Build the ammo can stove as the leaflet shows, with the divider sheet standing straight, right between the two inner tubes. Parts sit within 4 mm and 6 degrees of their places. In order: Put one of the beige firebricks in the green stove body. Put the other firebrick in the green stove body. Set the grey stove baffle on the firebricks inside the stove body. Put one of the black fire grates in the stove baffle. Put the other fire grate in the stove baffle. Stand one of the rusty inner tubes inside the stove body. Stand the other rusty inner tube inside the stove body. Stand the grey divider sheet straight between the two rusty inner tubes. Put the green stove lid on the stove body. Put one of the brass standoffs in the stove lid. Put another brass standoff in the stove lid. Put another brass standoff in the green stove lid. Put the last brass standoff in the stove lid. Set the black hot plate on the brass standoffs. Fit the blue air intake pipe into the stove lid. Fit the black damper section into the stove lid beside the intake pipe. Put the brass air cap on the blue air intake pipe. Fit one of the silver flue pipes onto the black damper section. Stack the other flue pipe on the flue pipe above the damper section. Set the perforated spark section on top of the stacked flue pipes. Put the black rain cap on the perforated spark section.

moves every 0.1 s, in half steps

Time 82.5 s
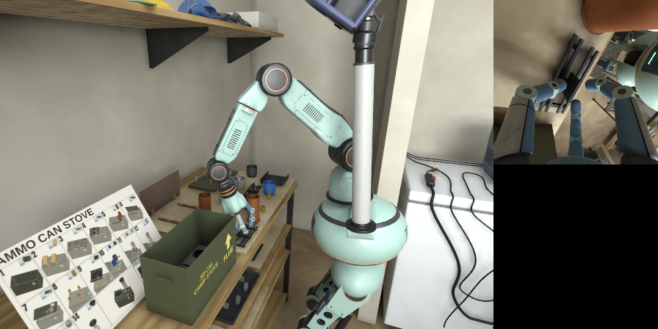C519 R500648500537593505587467463034t500475646i522513646m478513646e522516507

R500512500
R500504500
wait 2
Rt500504500i496498500m503498500
hold
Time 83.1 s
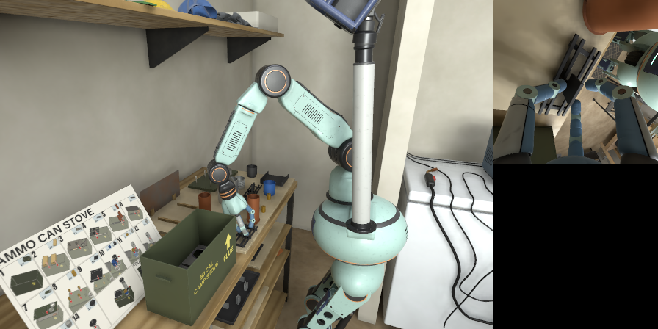C519 R500649500537593505587467462033t500476646i522513646m479512646e521517507

Rt500504500i496498500m503498500
Rt500504500i496497500m504498500
Rt500504500i496497500
Rt500504500i496498500m504498500
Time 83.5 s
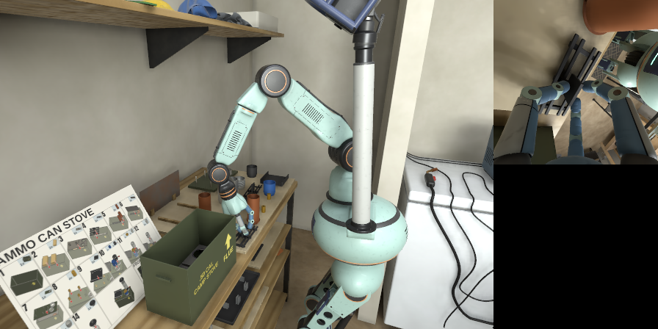C519 R500649500537593505587467462022t500481646i517509647m483510646e521517507

Rt500504500i496498500m504498500
Rt500504500i496498500m504498500
Rt500502500i496497500m504498500
Rt500499500i496497500m504498500
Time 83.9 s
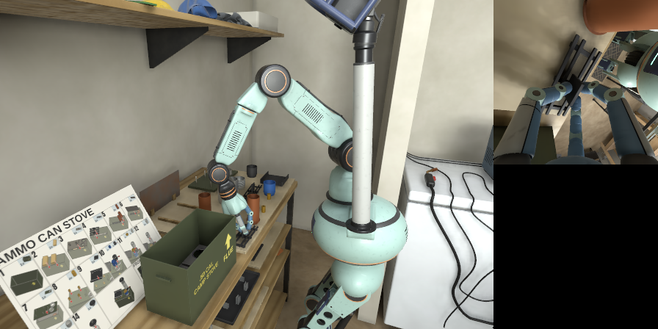C519 R500649500537593505587467462013t500485647i512507647m487508646e521517507

Ri495497500m504498500
Ri495497500m504497500
Ri495497499m504497500
Ri494497499m504497500
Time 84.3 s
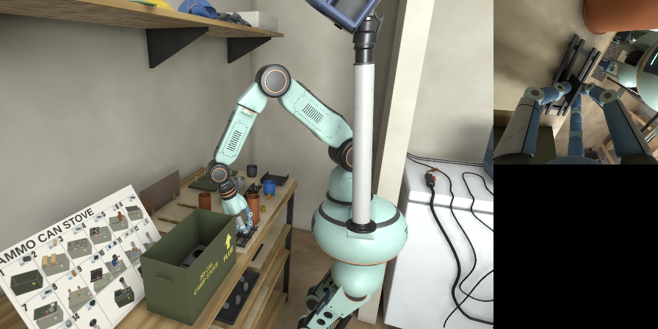C519 R500649500537593505587467462008t500483647i508505647m491505647e521517507

Rm504497500
Rt500505498i493496496m506496496
Rt500516492i480488485m519489485
Rt500526484i470482471m530483472
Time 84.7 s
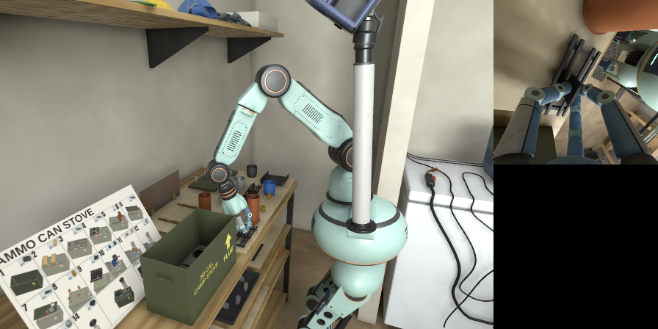C519 R500649500537593505587467462002t500485646i505503646m494503646e521517507

Rt500528482i468481467m532482469
Ri468482468
Ri469482469
Rt500526484
hold
